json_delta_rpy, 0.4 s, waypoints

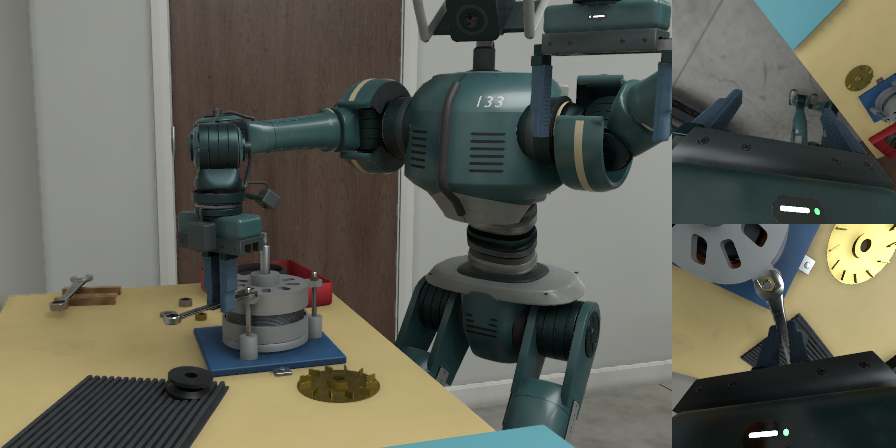R 549 -111 111, 0 0 -100, -10 99 0, 13. L 455 352 356, 0 0 -100, 0 -100 0, 110. Base. Camera 1206 612 381, -77 -61 -17, -62 78 1

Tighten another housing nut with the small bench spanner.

{"right": {"position": {"x": 0.4, "y": -10.1, "z": 0.1}, "rotation": {"roll": 0.0, "pitch": -0.1, "yaw": -9.1}, "grip": 0.00}, "left": {"position": {"x": -0.2, "y": -0.1, "z": 0.1}}, "base": {"forward": -0.1, "left": 0.0, "turn_left": 0.0}}
